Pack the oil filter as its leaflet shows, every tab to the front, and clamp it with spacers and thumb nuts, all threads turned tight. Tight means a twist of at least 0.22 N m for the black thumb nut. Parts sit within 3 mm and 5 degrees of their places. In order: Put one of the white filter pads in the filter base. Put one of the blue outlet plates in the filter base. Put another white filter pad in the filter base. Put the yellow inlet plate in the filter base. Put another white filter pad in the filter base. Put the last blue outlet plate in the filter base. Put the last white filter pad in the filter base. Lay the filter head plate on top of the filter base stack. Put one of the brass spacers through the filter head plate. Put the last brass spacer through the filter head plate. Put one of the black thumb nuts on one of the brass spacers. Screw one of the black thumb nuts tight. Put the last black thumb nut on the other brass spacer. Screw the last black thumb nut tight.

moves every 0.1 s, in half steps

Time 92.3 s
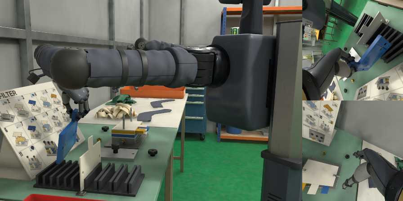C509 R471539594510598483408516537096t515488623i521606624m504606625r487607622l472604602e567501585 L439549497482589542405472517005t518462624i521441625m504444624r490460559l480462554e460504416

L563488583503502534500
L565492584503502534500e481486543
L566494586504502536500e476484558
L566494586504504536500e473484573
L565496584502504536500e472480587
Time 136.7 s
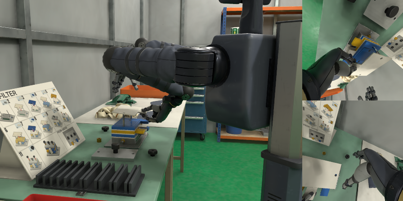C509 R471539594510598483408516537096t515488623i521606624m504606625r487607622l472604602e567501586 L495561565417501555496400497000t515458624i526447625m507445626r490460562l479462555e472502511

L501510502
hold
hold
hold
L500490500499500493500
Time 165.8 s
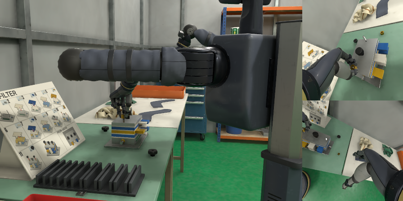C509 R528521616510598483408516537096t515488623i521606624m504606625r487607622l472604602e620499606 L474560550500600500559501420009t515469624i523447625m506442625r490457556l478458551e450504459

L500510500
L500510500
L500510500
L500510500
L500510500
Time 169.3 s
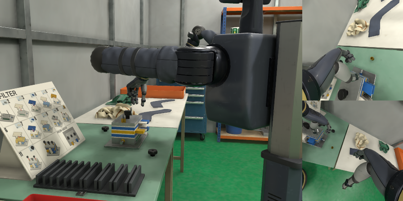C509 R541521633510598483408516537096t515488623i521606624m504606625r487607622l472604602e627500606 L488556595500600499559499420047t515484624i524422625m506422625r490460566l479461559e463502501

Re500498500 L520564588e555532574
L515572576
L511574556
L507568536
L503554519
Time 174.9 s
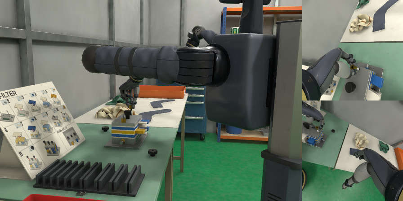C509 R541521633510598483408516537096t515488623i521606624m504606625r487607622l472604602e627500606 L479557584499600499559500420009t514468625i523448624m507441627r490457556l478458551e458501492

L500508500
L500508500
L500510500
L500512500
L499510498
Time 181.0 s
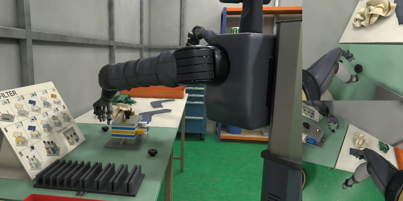C509 R541521633510598483408516537096t515488623i521606624m504606625r487607622l472604602e627500606 L444581605500600500559500420053t515487624i523420625m506418625r490460566l479461559e468517506

L504540502498502501500t500496500i500505500m500505500
L500534500t500496500i500505500m500505500
L499528498t500496500i500505500m500505500
L500514500t500496500i500504500m500505500
L500504500t500496500i500504500m500505500
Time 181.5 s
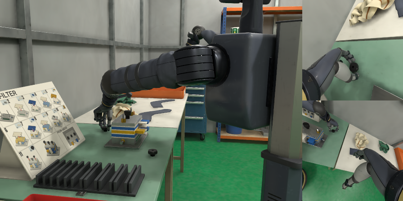C509 R541521633510598483408516537096t515488623i521606624m504606625r487607622l472604602e627500606 L445588605500600500559500419040t515481624i523427625m506426625r490460566l479461559e471522508

Lt500496500i500504500m500505500
L502500499t500496500i500504500m500505500
Lt500496500i500504500m500505500
Lt500496500i500504500m500505500
Lt500501500i500504500m500501500
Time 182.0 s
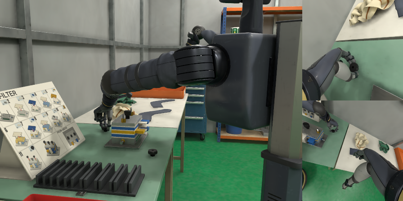C509 R541521633510598483408516537096t515488623i521606624m504606625r487607622l472604602e627500606 L445588605500600500559500419030t515477625i523433625m506432626r490460566l479461559e471522508

Lt500501500i500504501
Li500504500m500500499
Li500505500
Lt500494499i500502499m500503499
Lt501488498i500504499m500505499r500500497l500500498
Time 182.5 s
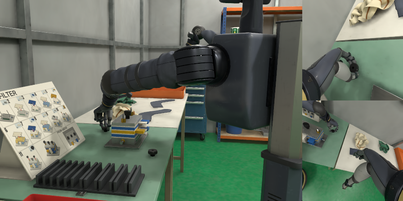C509 R541521633510598483408516537096t515488623i521606624m504606625r487607622l472604602e627500606 L445588605500600500559500419029t515479625i524436626m506432625r490460566l479461559e471522508

Lm500505499l501500497
Lt501487497i499505498m500506498r500500497
Lt501486497i499507498m500507498r500500497l501499497
Lt501486497r500500497
Li499507498r500500497l500500498
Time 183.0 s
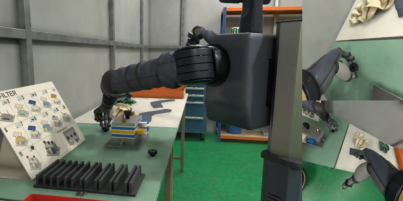C509 R541521633510598483408516537096t515488623i521606624m504606625r487607622l472604602e627500606 L445588605500600500559500419027t515477624i524436625m507433625r490460561l479460555e471522508

Lr500500497l500500498
hold
L500496500r500499497l500499498
L500478500
L503454497500498500500e485470489
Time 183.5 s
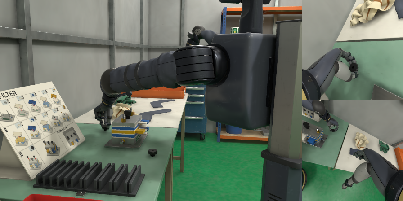C509 R541522633510598483408516537096t515488623i521606624m504606625r487607622l472604602e627500606 L445585605500600500559500419027t515477624i524436625m507433625r490459557l479459552e470521507

L512430487502494499500m499507497r499499499l500499499e472456477
L525418474502490499500e466450466
L538416462500486500500t502485496m500508497r499499499l500499499
L552420456500482500500t502483496i499508498m500508497r500499499
L560426454499482498500t502481495i498509497m500509497
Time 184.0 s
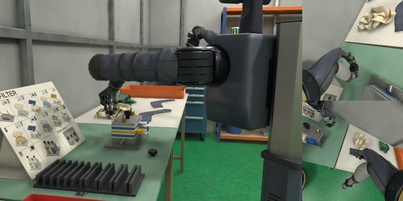C509 R541521633510598483408516537096t515488623i521606624m504606625r487607622l472604602e627500606 L455564596499600501568501427027t516477624i524436625m506433625r490458556l478458551e462508498

L566434454499484498500t501480495m499510497r500499499
L573440456499484498500e493460485
L577448458499486498500r500499500
L571462463497488500500
L562478471497492500500
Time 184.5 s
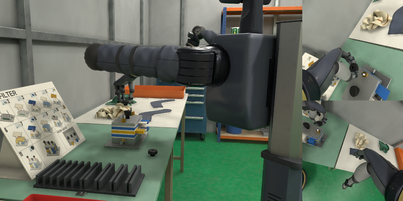C509 R541521633510598483408516537096t515488623i521606624m504606625r487607622l472604602e627500606 L474550585499600501577501437027t515477624i523436625m506434625r490457556l478458551e460499494

L544498483499496498500
L525510492
L512510495t501483496i499508498m500508497
Lt500486497i500506499m501506498
hold
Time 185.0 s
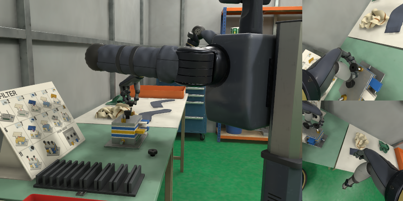C509 R541521633510598483408516537096t515488623i521606624m504606625r487607622l472604602e627500606 L479552583500600500578500437027t515477624i524436626m506433625r490457556l478458551e460500495

L500500500i499506498m500507497
hold
hold
L500502500
L500506503
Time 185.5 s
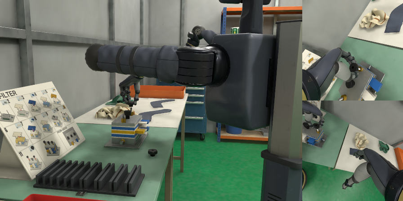C509 R541521633510598483408516537096t515488623i521606624m504606625r487607622l472604602e627500606 L479552583500600500578500437027t515477624i523436625m506433625r490457556l478458551e460500495

L501508504
L500510503
L500510500
L500510500
L500510500
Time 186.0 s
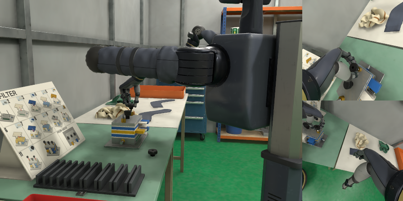C509 R541521633510598483408516537096t515488623i521606624m504606625r487607622l472604602e627500606 L479555584500600500578500437027t515477624i523436625m506433625r490457556l478458551e460501496

L500510500
L500510500e500500500
L500512500e500500500
L499508498
L499504498t500485496
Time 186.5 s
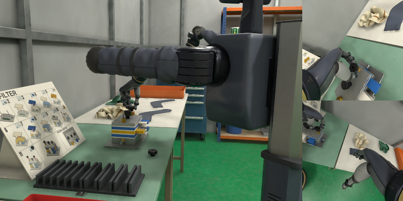C509 R542521633510598483408516537096t515488623i521606624m504606625r487607622l472604602e627500606 L479557584500600500578500437027t515477624i523436625m506433625r490457556l478458551e460502496

Lt500482496i499507498m500508497
Lt500480495i499508498m500509497
Li499509498
Lt500490498i499504499m500505499
Lt500501500i499500500m499500500
Lt500502500i500498500m500499500
Lt500503500i500497500m500497500
Lt500503500i500496500m500496500
Lt500507500i500489500m500492500r500501502l500501501
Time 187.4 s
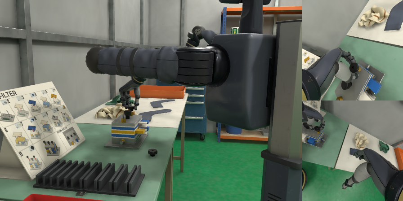C509 R541521633510598483408516537096t515488623i521606624m504606625r487607622l472604602e627500606 L478558584500600500578500437035t515481624i523432625m506430625r490457556l478458551e460502496

Li500490500m500492500r500500504l501502505
Lt500502500i500492500r500501505l500501503
Lr500503505l501502504
Lr500503504l501502503
Lr500502503
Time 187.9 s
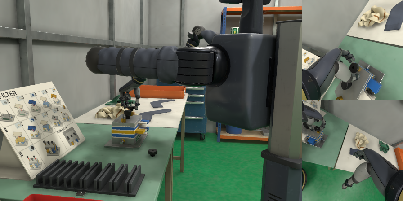C509 R541521633510598483408516537096t515488623i521606624m504606625r487607622l472604602e627500606 L478558584500600500578500437047t515484624i523423626m506423625r490460563l479462557e460502496

Lr500500502l500500502
Lr500500502
Ll500500501
Lr500500502l500500502
L502498514
L500498540
L485500526
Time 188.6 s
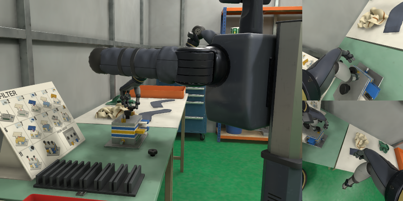C509 R541521633510598483408516537096t515488623i521606624m504606625r487607622l472604602e627500606 L478557589500600500578500437047t515485624i523423626m506423625r490460566l478461560e462502499

L459500474
L468500435e468492441
L511500424t492494500
L552500463t494493499
L567500529t499498500
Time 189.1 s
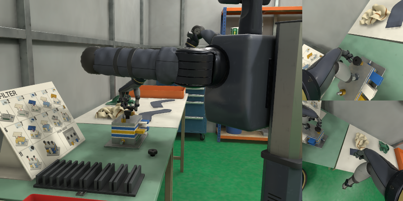C509 R540521632510598484408516536096t515488623i521606624m504606625r487607622l472604602e627501606 L480557578500600501579501438049t514483624i522415626m506423625r490460566l478461560e458502492

L543500569t501500500i501504500
L493500572i502509499m501503500
L449500530i501502500m501505500e500500500
L432500466m500501500e471496451
L460500432e465496438
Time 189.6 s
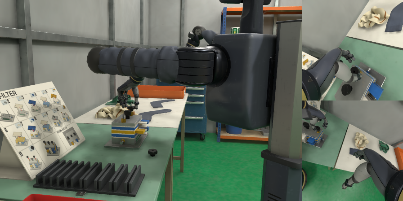C509 R542521633510598483408516537096t515488623i521606624m504606625r487607622l472604602e627500606 L475557584501600500578500437053t522491625i524423626m506423625r490460566l478461560e461502497

L511500427t492496500e477494454
L555500469t495495499
L570500529t499499500
L543500566
L493502569i500508499
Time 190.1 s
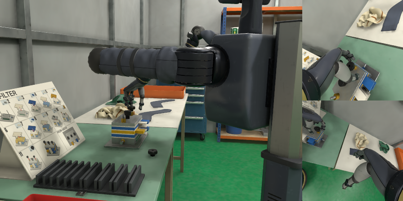C509 R541522633510598483408516536096t515488623i521606624m504606625r487607622l472604602e627500606 L483558586500600500578500438048t515484625i524422626m506421625r490460566l478461560e462502499

L448500529m501505499
L431498469i499500500m500501500e472492453
L462500435i500499500
L513500429t492494499
L556502467t496494499
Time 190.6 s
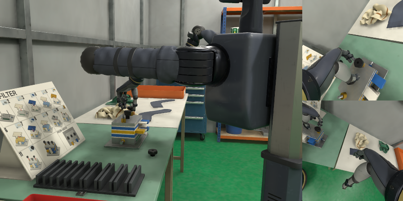C509 R541521633510598484408516537096t515488623i521606624m504606625r487607622l472604602e627500606 L478558577500600501578500438047t515485624i524422625m506423625r490460566l478461560e458502491

L570500529t499498500
L543500569
L493502572t501501500i500509500e527496543
L449498530i500503500m501505499
L433496471i500501500m501501500
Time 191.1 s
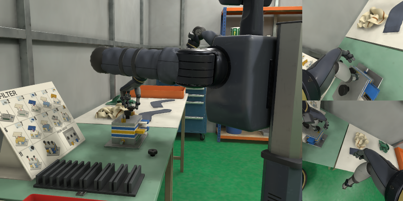C509 R542522634510598483408516537096t515488623i521606624m504606625r487607622l472604602e627501606 L477558588500600500578500437048t519486624i524423625m506423625r490460566l478461560e463502500

L462498435i500499500
L514500427t492494500
L556500470t495494500
L570500532t499498500e528498555
L543500569e537498568
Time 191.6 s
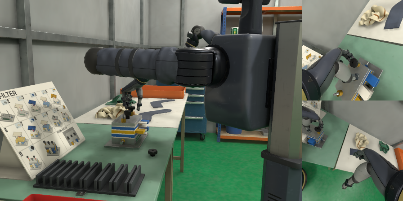C509 R541521633510598483408516536096t515488623i521606624m504606625r487607622l472604602e627500606 L483557582500600501579501438051t514483624i523419625m506416626r490460566l478461560e460502495

L495502571i501509500e525498542
L449502530i500502500m500505499
L433498471t500501500m500501500
L461498436
L513500429t492495500m500499500
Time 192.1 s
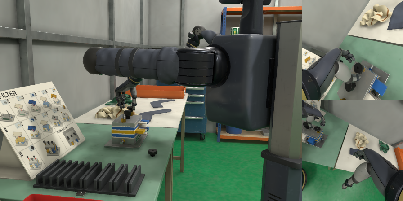C509 R541521633510598483408516537096t515488623i521606624m504606625r487607622l472604602e627501606 L474558580500600501578500438049t516487625i524423625m507423626r490460566l478461560e459503493

L556500467t496494500e500496500
L570502529t499498500e528496555
L543502569e538498565
L495502571t501500500i501509500e526502546
L448498532i500502500m500505499
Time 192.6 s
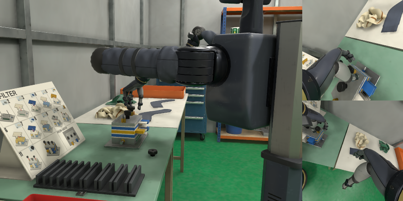C509 R542521634510598483408516537096t515488623i521606624m504606625r487607622l472604602e627500606 L480558589500600500578500437046t515484625i524423625m506421625r490460566l478461560e463502500

L433498471
L464504433i500499500
L513502429t491495499
L555502469t495495499e502494499
L570500529t499499500e527494553
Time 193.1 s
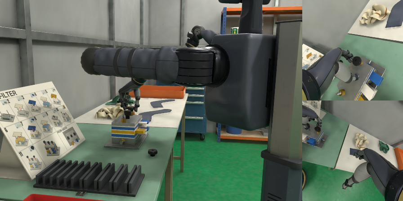C509 R541522632510598484408516536096t515488623i521606624m504606625r487607622l472604602e627500606 L480558578500600501579501438050t514484624i523415625m506423625r490460566l478461560e458502491

L545498567m500499500e538500565
L493500572i501509500m501503500e528502547
L449500530i500503500m501505500e500506500
L433496471i500501500m500501500e472496453
L462502435i500499500
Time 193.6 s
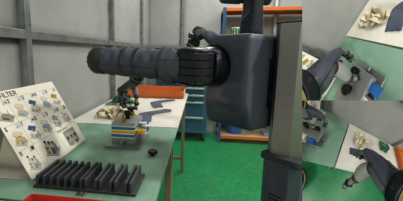C509 R542522633510598483408516537096t515488623i521606624m504606625r487607622l472604602e627501606 L475558584500600500578500437053t521491625i524423625m506423625r490460566l478461560e461502496

L513500429
L556500470t496494499
L570500529t499498500
L545500567e537500568
L493502572t501501500i501509499e528500547
